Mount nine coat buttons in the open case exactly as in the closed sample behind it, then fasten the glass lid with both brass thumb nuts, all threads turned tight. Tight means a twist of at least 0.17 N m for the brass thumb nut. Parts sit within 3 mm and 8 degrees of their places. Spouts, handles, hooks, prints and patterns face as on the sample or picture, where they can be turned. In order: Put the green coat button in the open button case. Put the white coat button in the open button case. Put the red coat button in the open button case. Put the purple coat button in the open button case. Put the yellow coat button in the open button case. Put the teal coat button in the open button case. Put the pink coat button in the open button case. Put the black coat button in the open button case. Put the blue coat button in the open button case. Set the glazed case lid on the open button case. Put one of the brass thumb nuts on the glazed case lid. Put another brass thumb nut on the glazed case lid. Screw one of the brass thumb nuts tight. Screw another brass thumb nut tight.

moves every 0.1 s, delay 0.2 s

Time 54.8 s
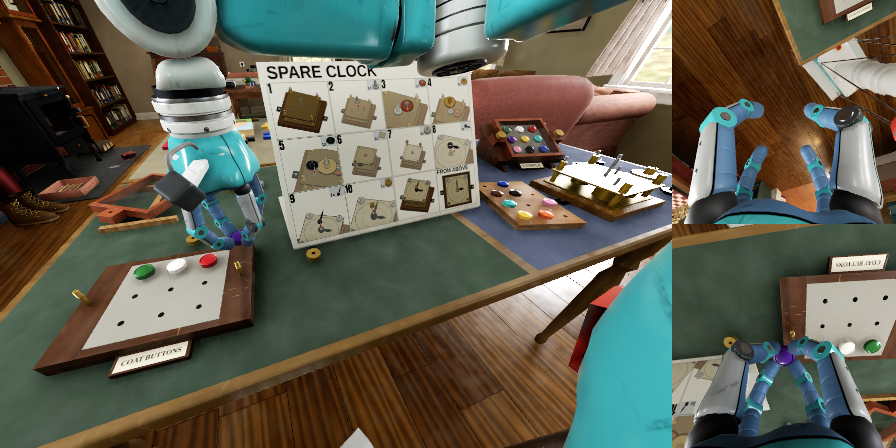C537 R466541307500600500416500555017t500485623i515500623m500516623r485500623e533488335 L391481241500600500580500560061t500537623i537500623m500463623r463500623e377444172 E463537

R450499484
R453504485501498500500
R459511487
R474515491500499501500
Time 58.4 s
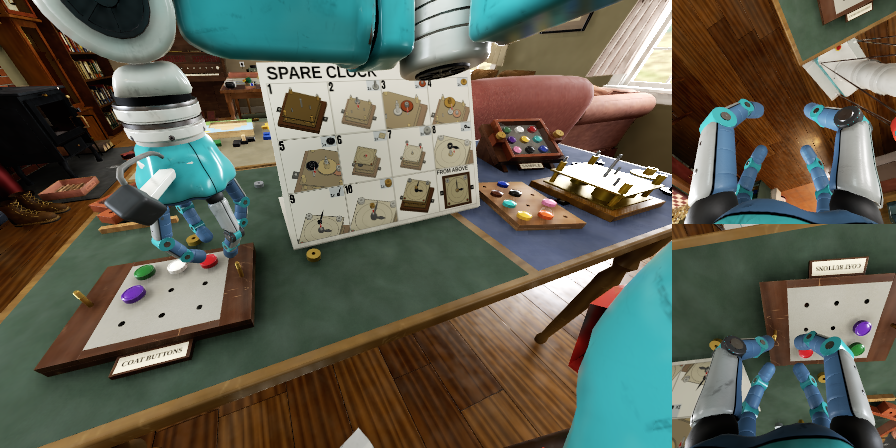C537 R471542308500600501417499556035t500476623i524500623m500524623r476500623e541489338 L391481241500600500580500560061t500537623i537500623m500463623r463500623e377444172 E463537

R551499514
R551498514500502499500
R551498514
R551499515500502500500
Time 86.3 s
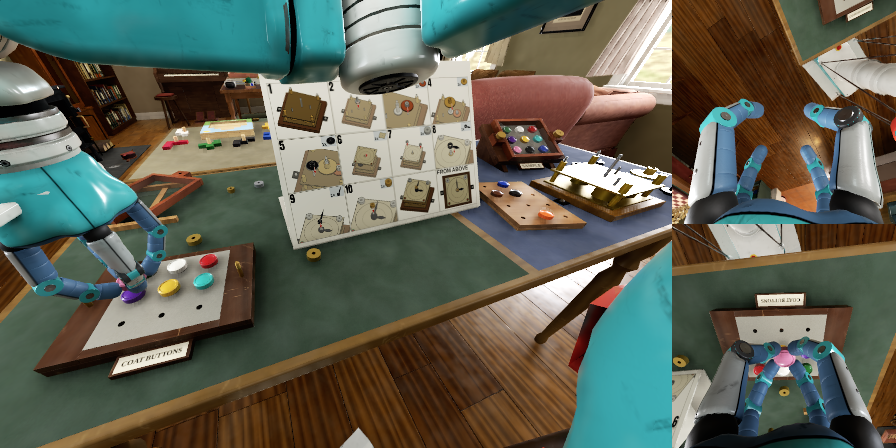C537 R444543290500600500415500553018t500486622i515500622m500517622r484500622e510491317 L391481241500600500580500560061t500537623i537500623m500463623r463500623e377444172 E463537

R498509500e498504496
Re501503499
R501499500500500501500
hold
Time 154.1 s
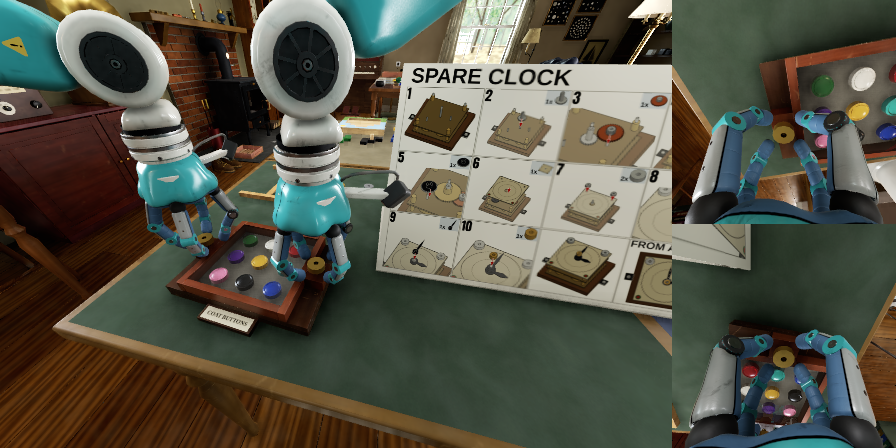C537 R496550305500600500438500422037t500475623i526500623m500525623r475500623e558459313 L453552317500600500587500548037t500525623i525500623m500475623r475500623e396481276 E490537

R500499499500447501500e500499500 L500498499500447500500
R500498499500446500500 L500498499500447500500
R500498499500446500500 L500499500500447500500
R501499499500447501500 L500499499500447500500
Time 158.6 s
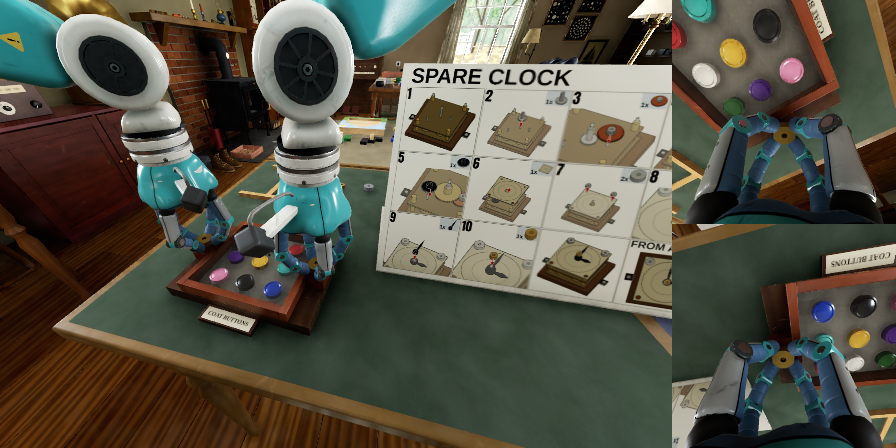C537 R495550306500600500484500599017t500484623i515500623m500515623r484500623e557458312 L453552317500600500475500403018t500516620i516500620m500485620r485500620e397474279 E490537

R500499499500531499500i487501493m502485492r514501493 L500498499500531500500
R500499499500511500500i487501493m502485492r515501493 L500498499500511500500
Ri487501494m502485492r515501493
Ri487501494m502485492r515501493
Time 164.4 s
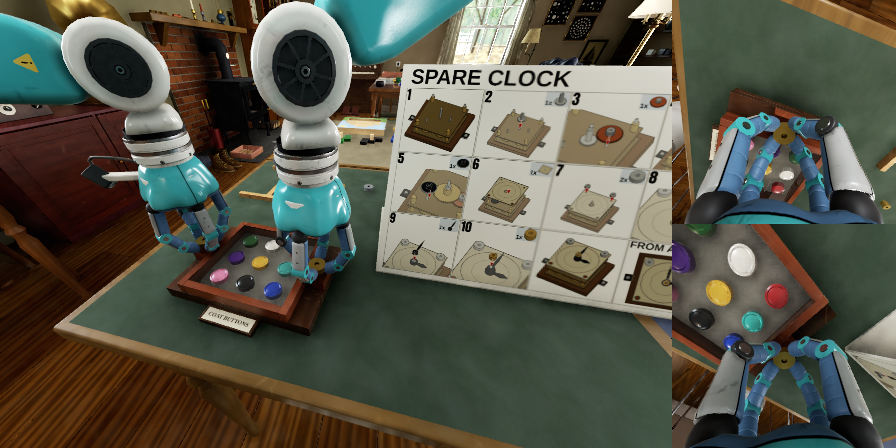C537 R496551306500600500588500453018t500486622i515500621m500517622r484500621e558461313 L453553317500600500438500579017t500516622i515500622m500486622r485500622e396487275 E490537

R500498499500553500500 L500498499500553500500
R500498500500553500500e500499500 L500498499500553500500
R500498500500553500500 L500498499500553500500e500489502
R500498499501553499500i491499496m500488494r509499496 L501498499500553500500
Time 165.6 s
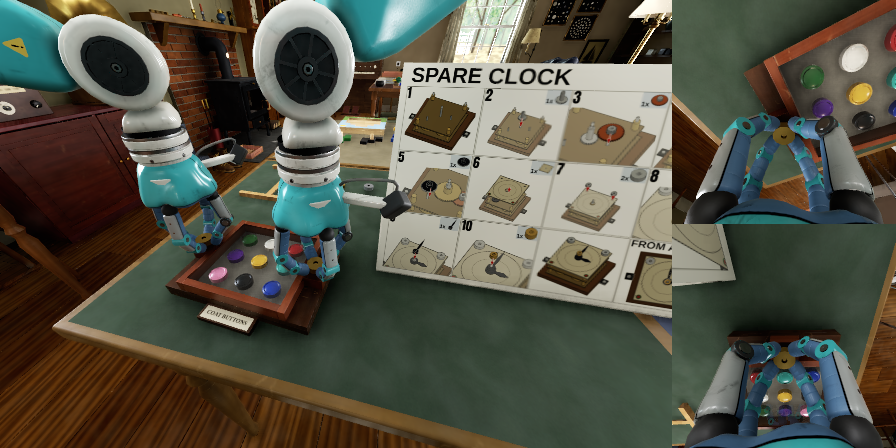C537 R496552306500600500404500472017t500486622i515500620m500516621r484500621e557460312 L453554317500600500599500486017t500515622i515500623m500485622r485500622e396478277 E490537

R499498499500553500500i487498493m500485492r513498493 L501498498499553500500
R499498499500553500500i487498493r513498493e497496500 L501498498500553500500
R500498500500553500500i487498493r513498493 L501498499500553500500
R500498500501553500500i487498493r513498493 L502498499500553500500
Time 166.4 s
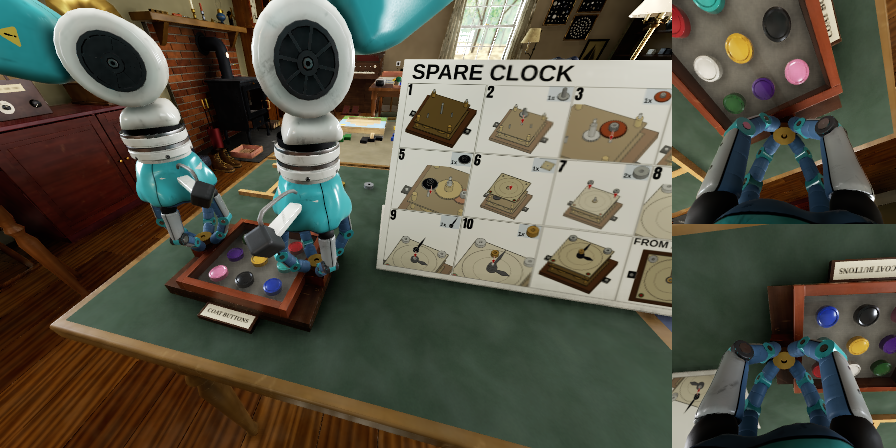C537 R496550306500600500474500596017t500486622i515500620m500517621r484500621e557457312 L453552317500600500484500401017t500515622i515500623m500485622r485500623e397473279 E490537

R501499499500541500500i493497496r508497496e498498500 L501499498500541500500
R501499499500520500500i493497496r508497496 L500498499500520500500
Ri492497496r508497496
Ri492497497r508497497
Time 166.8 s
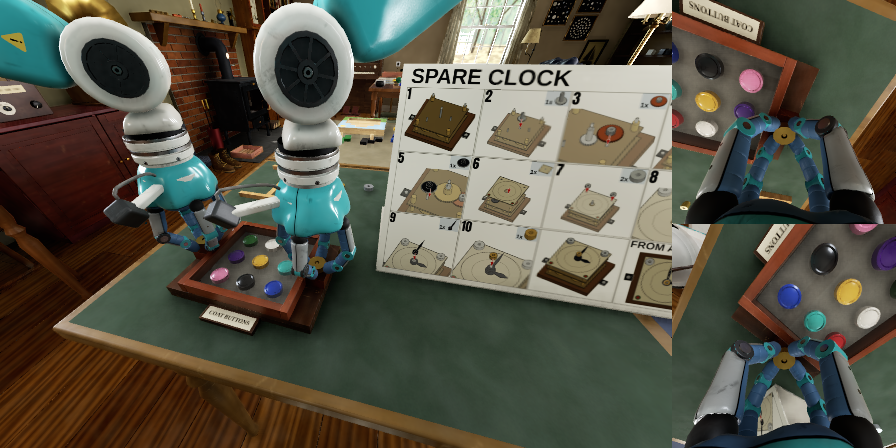C537 R496551306500600500538500592018t500486622i515500620m500517621r484500621e556457312 L453553317500600500427500431017t500515622i515500623m500485622r485500623e397473279 E490537

R500498499500500500500i492497497r508497497 L500498499500500500500
Ri492497497r508497497
Ri492497496r508497496
Rt500504498i496499498m500495498r504499498 Lt500493497i489500495m500510495r511500495
R500498499t500501500i501500500m500499500r501500500 L500497499t500499500i499500500m500501500r501500500
R500497499t500498500i502500500m500501500r499500500 Lt500501500i501500500m500499500r499500500
Rt500497500i503500500m500503500r497500500 L500497499t500503500i502500500m500498500r497500500
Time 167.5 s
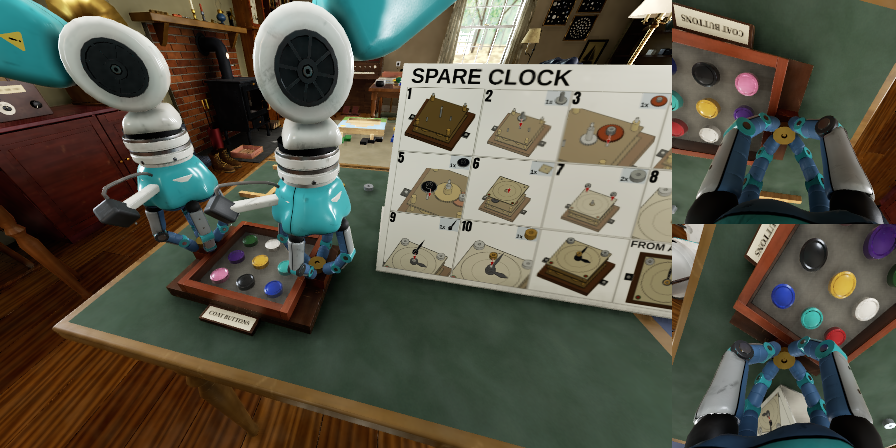C537 R495551306500600500540500592019t500485622i516500621m500518622r483500621e556457312 L453552317500600500426500433018t500516623i516500623m500485623r484500623e397473279 E490537

R500497499500488500500t500496500i503500500m500504500r496500500 L500497499500488500500t500503499i503500499m500497499r497500499
R500497499500467500500t500493500i506500501m500506500r494500500 L500497499500467500500t500507500i508500500m500492500r492500500
R501499499500453500500t500493500r494500501 L500498499500453500500
R501499499500448500500i505500502m500503501e501500501 L501499500501448500500
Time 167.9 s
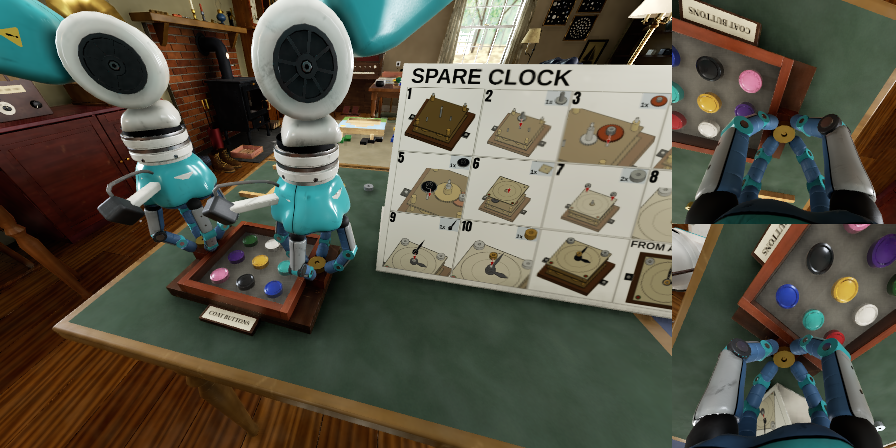C537 R495550306500600500518500598028t500481623i520500621m500522622r479500621e556457312 L453552317500600500443500418026t500520623i519500623m500481622r480500623e397473279 E490537

R500498499500447500500t500497500m500502501r498500501 L501499499501447500500t500502500m500497500
R500498499500447500500t500498501i503500501r499500501 L500499498500447500500m500498500
R500499499500447500500r499500501 L500499499500447500500t500501500r499500500
R500499500500447500500e499502500 L500499500500447500500
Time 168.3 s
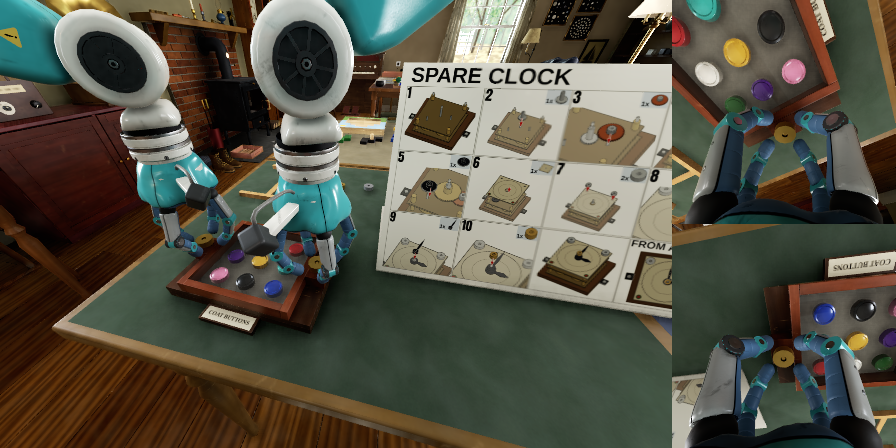C537 R496550306500600500443500582036t500475623i524500623m500525623r475500623e557458312 L453552317500600500518500402036t500525623i525500623m500475623r475500623e397474278 E490537

R500499500500447500500 L500498499500447500500
R500499499499447501500 L500498499500447500500
R500499499499447501500e500500500 L501499499500447500500
R501498499500447500500 L501499499501447500500
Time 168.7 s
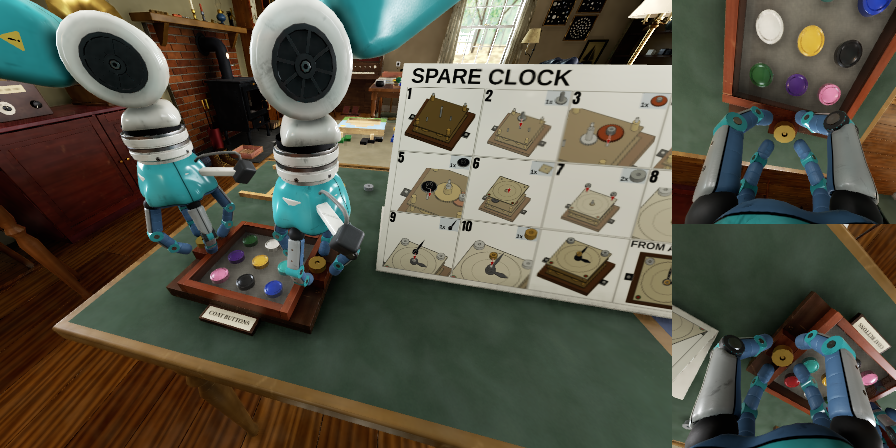C537 R495550306500600500401500517037t500474623i526500623m500525623r474500623e558459313 L453552317500600500583500444038t500525623i525500623m500474623r474500623e396477278 E490537

R500498499501447500500 L500498499501447500500
R500499499500447500500 L499499499500447500500
R500499500500448500500 L500499500500447500500
R500499499500448500500e500498500 L501499499500447500500
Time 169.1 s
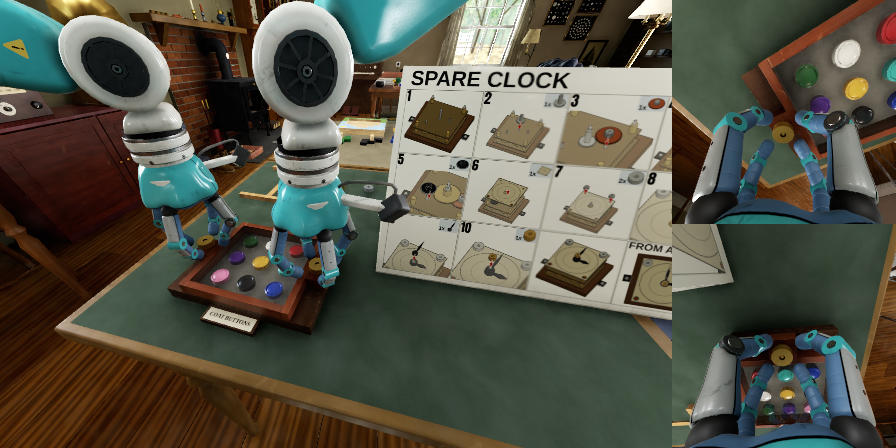C537 R496551306500600500419500442037t500474623i526500623m500525623r474500623e558460313 L453552317500600500598500520038t500526623i525500623m500474623r474500623e396479277 E490537

R500498499500447501500 L500499499500448500500
R500498499500447500500 L499498499500448500500
R501499499500447500500 L500498499501447501500
R500499499500447500500e500500500 L501499499500447501500
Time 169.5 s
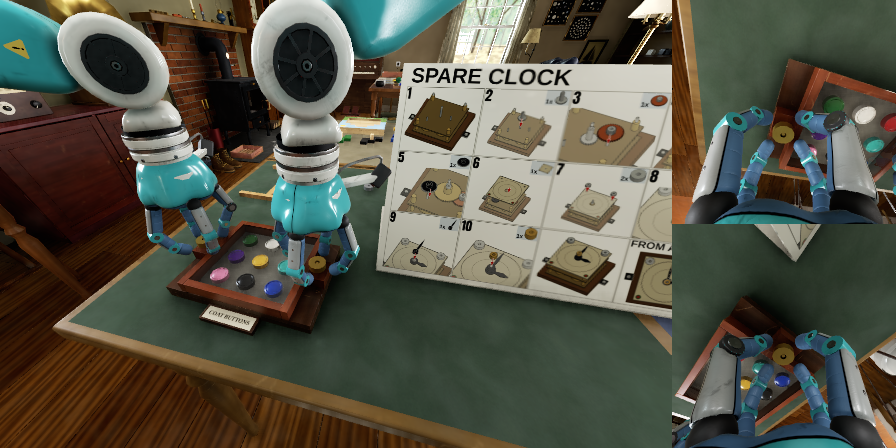C537 R496550306500600500484500401037t500474623i526500623m500525623r474500623e558460313 L453552317501600500555500583038t500526623i525500623m500474623r474500623e396482276 E490537

R500498499500447501500 L501499499500447500500
R500499499500447500500 L500499499501447500500
R500500499500447500500e500500500 L500499499501447500500
R500499499499447500500 L500500499500447500500
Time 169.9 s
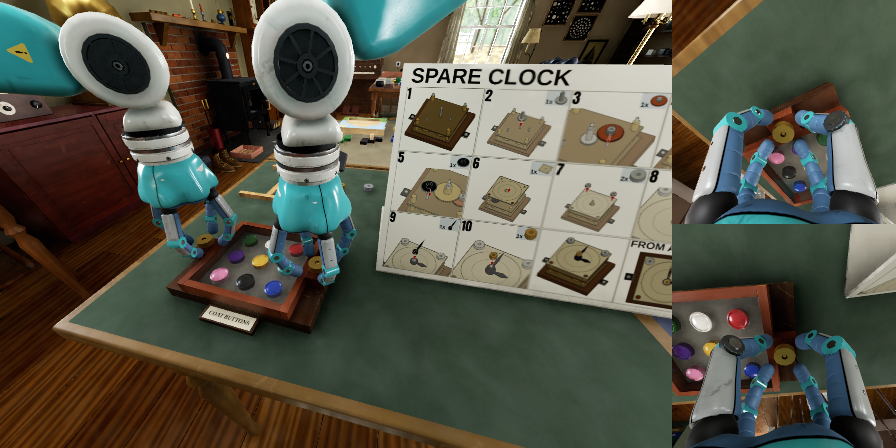C537 R496550306500600500559500419037t500474623i526500623m500525623r474500623e558460313 L453552317500600500479500598038t500526623i525500623m500474623r474500623e396485275 E490537

R500499499500447500500t500502499i498500499m500499499r502500499 L500499499500447500500t500499500i498500499m500501500r502500499e501505499
R500500500500447501500t500507497i491500497m500492497r509500497 L500499499500447500500t500495498i492500497m500507498r508500497
R500499499500459501500t500502500i498500500m500498500r502500500 L501499499500459500500t500497500i497500500m500503500r504500500
R500499499500480500500t500506498i492500497m500492497r508500497 L501500499500480500500t500497499i496500499m500504499r504500499
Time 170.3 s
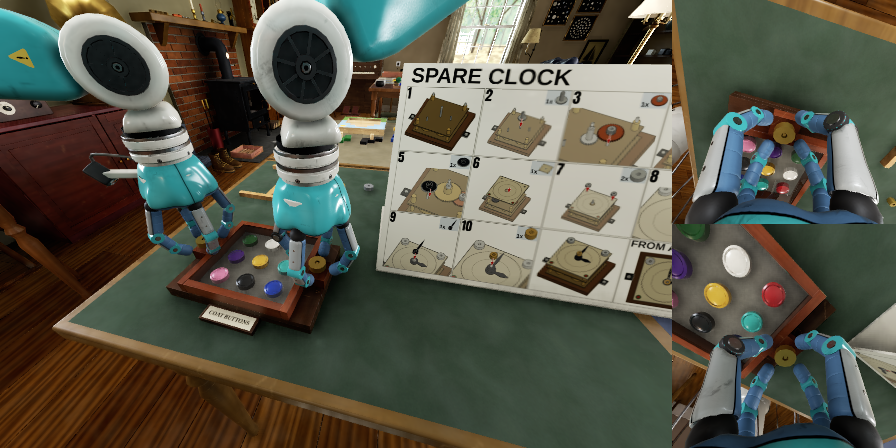C537 R495551306500600500599500486033t500477622i523500622m500523622r477500622e558461313 L453552317500600500416500553035t500524623i523500622m500476623r476500622e396487274 E490537

Rt500500502i501500502m500501502r499500502 Lt500493497i489500496m500511496r510500496
Rt500503499i496500499m500496499r505500499 Lt500499500i498500500m500501500r501500500
Rt500507497i490500496m500490496r511500496 Lt500495498i493500497m500507497r507500497
R501498500t500510496i486500494m500486494r514500494 Lt500494498i490500495m500508496r510500496
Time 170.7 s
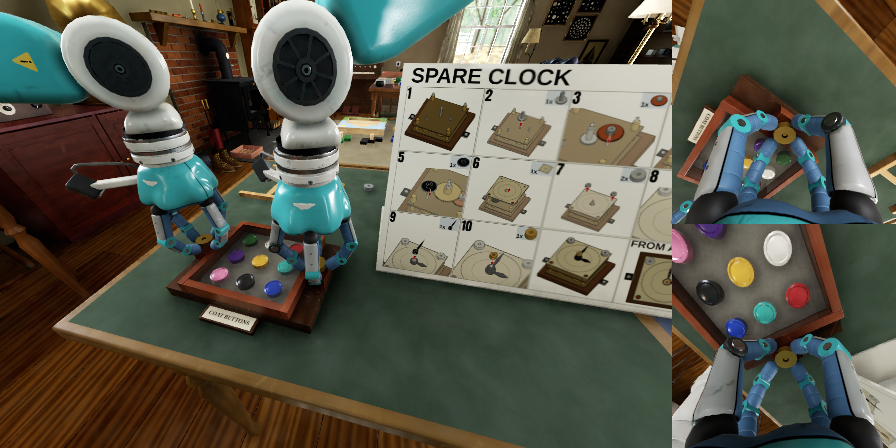C537 R495551306500600500600500504027t500480623i520500622m500520622r480500622e558461313 L454552317500600500407500538022t500519621i517500621m500483621r483500621e396489274 E490537

R501498502t500511495i484500492m500483492r515500492 Lt500497499i495500498m500504499r505500498
R501498502t500506497i487500494m500487494r512500494 Lt500497499i494500497m500504499r506500498
Rt500503499i490500496m500490496r509500496 Lt500496499i492500497m500506498r508500497
R500498500500512500500e500498500 L500498499500512500500t500495498i490500496m500507497r509500496
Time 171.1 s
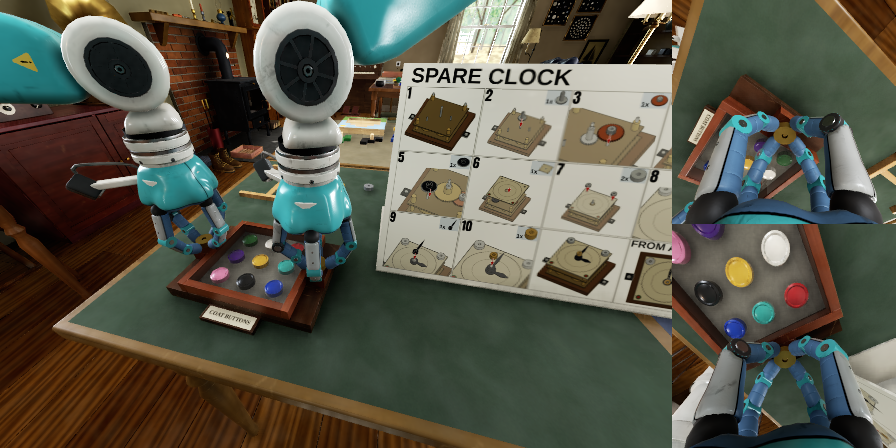C537 R496551307500600500600500503018t500485620i516500621m500516621r485500620e559461313 L454552317500600500407500538020t500518621i517500621m500484620r484500621e396489274 E490537

R500498500500533500500t500504498i489500495m500490495r510500495 L499498499500533500500
R500498499500548500500m500489495e500498500 L499498499500548500500
R500499499500552500500t500505497 L500498500500552500500
R501498499500553499500i488500494r511500494 L500498500500553500500
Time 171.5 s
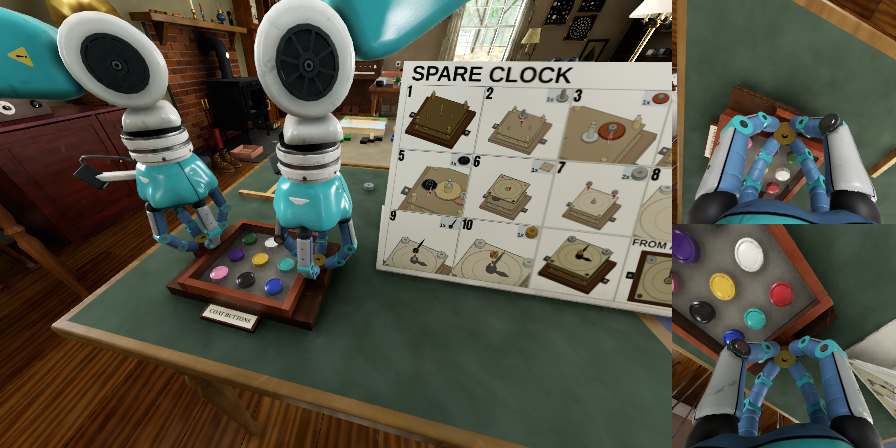C537 R496550307499600500593500462018t500485621i516500621m500516621r485500621e559460313 L453552317500600500431500573019t500517621i516500621m500485620r484500621e395486275 E490537

R501498499500553499500e497497499 L500498500500553500500
R500499499501553499500m500489494 L500498499500553500500
R500499499501553500500t500506497i487500493m500488493r512500494 L500499499500553500500
R501499499500553500500m500487493 L501499498500553500500
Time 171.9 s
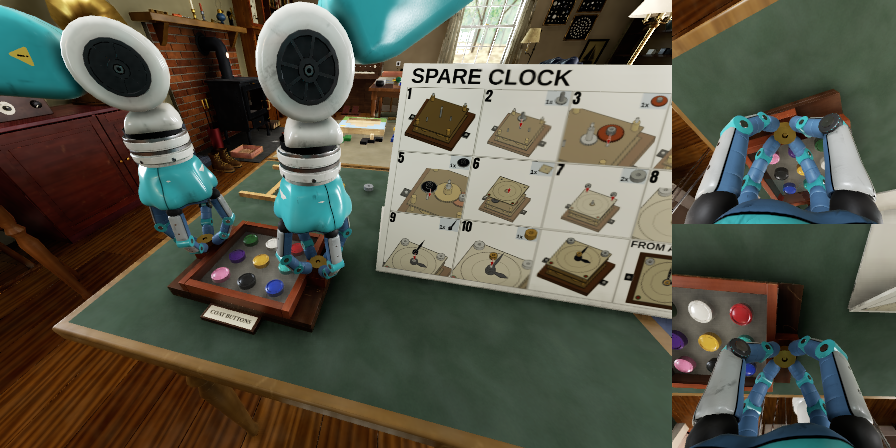C537 R496552307500600500538500408018t500485620i516500621m500516621r485500621e558461312 L453554317500600500503500600019t500517621i516500621m500485620r484500621e396484276 E490537

R501498499500553500500e499498500 L501498499500553500500
R500498499500553499500 L500498499500553500500
R500498499500553499500t500507497i486500493r513500494 L500498499500553500500
R500498499501554500500e500500500 L501498499500553500500t500495497i490500494m500507496r509500495
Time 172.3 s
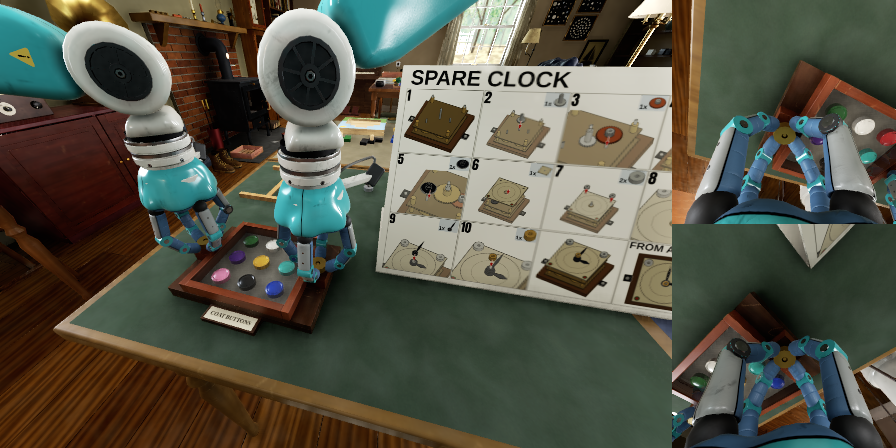C537 R496551307500600500461500408018t500485620i516500621m500516621r485500620e558460313 L453552317500600500573500568019t500517621i516500621m500485620r484500621e396481277 E490537

R500498499501553500500e499498500 L501498499500553500500t500496498i491500495m500507497r508500496
R500498499500553500500 L501498499499553500500e501492502
R500498499500553500500t500507496i485500492m500486493r513500493 L501498499499553500500
R500499499500553500500t500508496i484500491m500485492r514500492 L501498499500554500500t500495497i489500494m500509495r510500495
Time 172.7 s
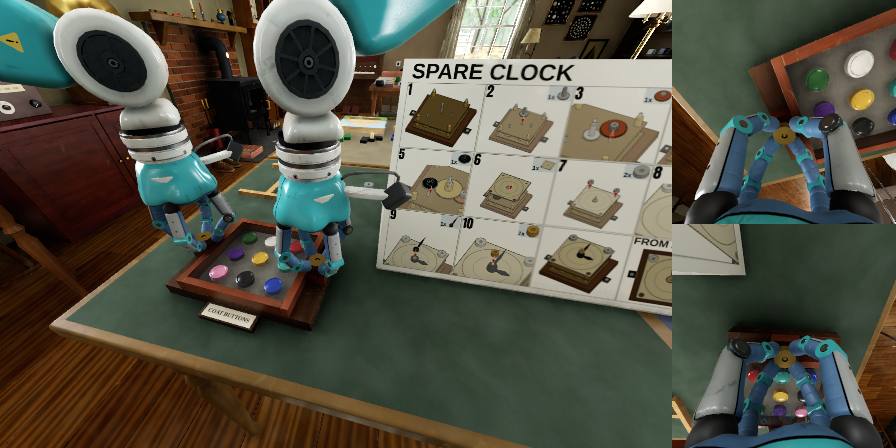C537 R496550307500600500407500464018t500485621i516500621m500516621r485500621e558458313 L453551317500600500600500495019t500517621i516500621m500485620r484500621e396477278 E490537

R500500499500553500500 L501499498500554500500t500495498i490500495m500508496r509500496
R499498499500553500500e499499500 L500498499500553500500t500494497i488500494m500510494r511500494
R499498500500553500500 L500498499500553500500t500493497i486500493m500512494r513500493
R499498500500553500500 L500498499499553500500t500494497i489500494m500509495r512500494e503494502
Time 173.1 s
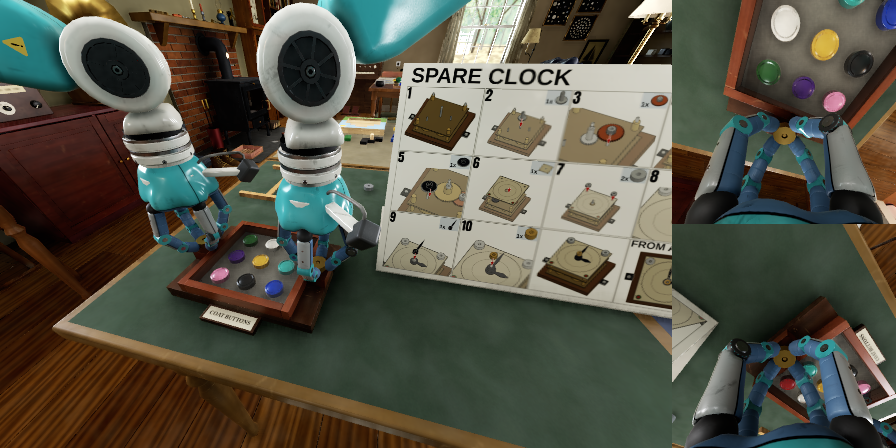C537 R496550307500600500409500541017t500485621i516500621m500516621r486500621e558459313 L453552317500600500566501425019t500517621i516500621m500485620r484500621e396475278 E490537

R499498500501553500500 L501498499499553500500t500496498i491500496m500507497r509500496
R500499499501554499500 L501498499500553500500i492500496m500506497r508500496
R500499498500554500500e497497500 L501499498500553500500t500495498i490500495m500508496r511500495
R500498499500553500500 L501498499500553500500t500493497i488500494m500511494r513500493
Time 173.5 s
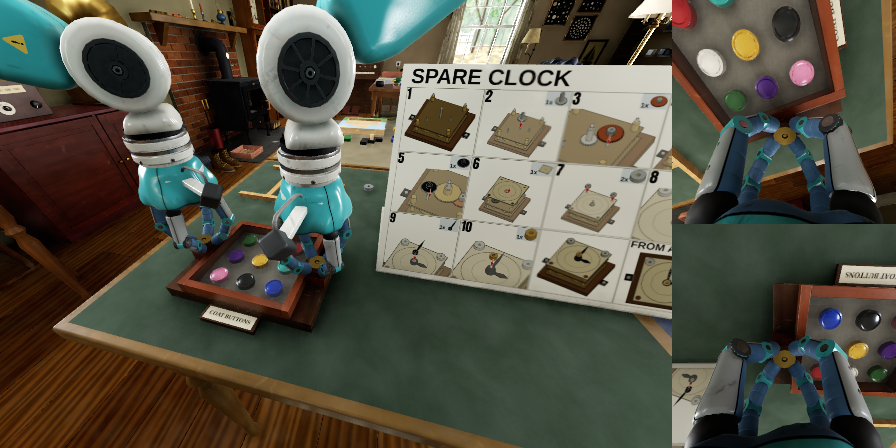C537 R496551307500600500465500594017t500485621i516500621m500516621r485500621e557459312 L453553317500600500493500400019t500517621i516500621m500485620r484500621e397474279 E490537

R500498499500553500500 L501498499500553500500t500495498i490500496m500508496r511500495
R500499499500541500500 L500498499500541500500t500493497i488500494m500510495r513500493
R500499499500520500500 L500498499500520500500t500496498i492500496m500506497r509500496
hold
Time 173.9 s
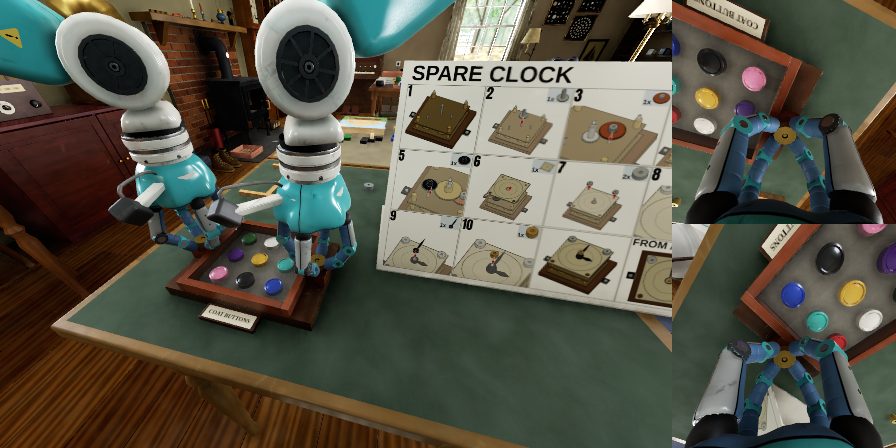C537 R496550307500600500537500593017t500485621i516500621m500516621r485500621e557458312 L453552317500600500428500430018t500517621i516500621m500485620r484500621e397472279 E490537

L500498499500501500500
hold
hold
R500498499t500504498i492500497m500493497r508500497 Lt500498499i496500498m500503499r505500498
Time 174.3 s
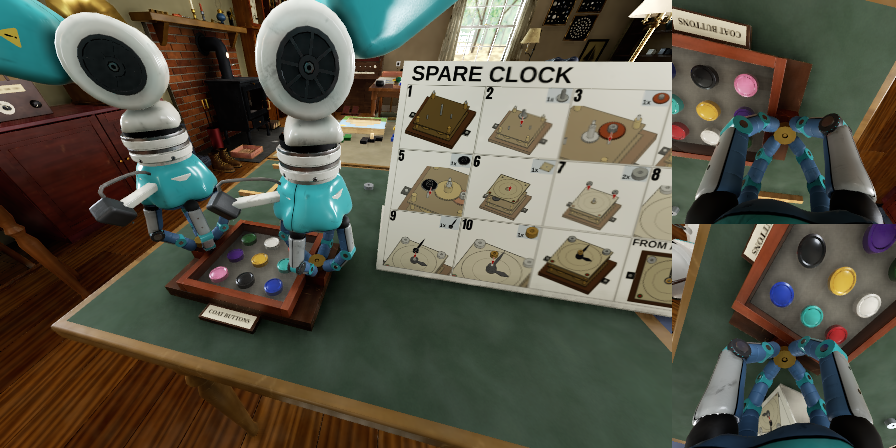C537 R496550307500600500541500591017t500485621i516500621m500516621r485500621e557458312 L453552317500600500425500434019t500517621i516500621m500485620r484500621e397472279 E490537

R500497499t500499500i499500500m500499500r501500500 L500497499t500501500i499500500m500501500r501500500
R500496500t500498500i501500500m500501500r499500500 L500496499t500502500i501500500m500499500r499500500
R500496500501497500500t500497500i502500500m500502500r497500500 L500496499500496500500t500503500i503500500m500497500r497500500
R500497499501478500500t500497500i503500499m500503499r497500499 L500496499500478500500t500503500r497500500
R500498499500458500500t500497500i503500500m500503500r497500500e500500500 L500497499500458500500t500502500i502500500
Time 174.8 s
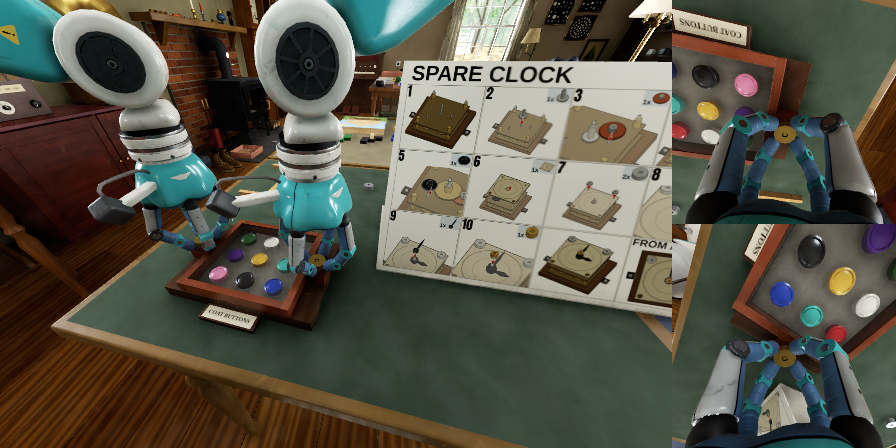C537 R496550307500600500539500592022t500483621i518500622m500517621r483500622e557457312 L453551317500600500427500432023t500520621i518500621m500484621r482500621e397472279 E490537

R501499499499449500500i503500500m500503500r496500500 L500499500500449500500
R500499499500448500500t500496501i504500501m500504501r495500501 L501499500500447500500t500501501i503500501m500497501r497500501
R500499499500447500500t500496502i504500502m500504502r495500502e500501500 L501499499500447500500t500502501i505500501m500495502r496500501
R500498499500447500500t500496502i504500502m500504502 L500499499501447500500t500503501i505500501m500494502r495500501
